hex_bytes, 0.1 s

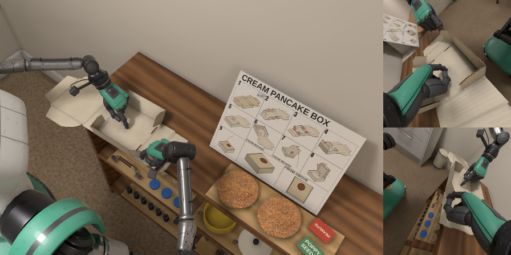R -112 1156 642, 0 100 -1, -72 1 69, 0, tips 33 78 94, 29 109 121, 5 40 64, -10 38 59, -22 37 55. L -277 1170 862, -8 99 7, -81 -11 58, 0, tips 33 -78 94, 29 -110 121, 5 -40 64, -10 -38 59, -22 -37 55. Base. Camera 1948, 0 82 57, 100 0 0

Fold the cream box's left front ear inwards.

7C78417E1800800800FFF8008008007F1810805800800800800800800800800800800800800800800800FFF800800800800800800800800800800800800800800800800800800
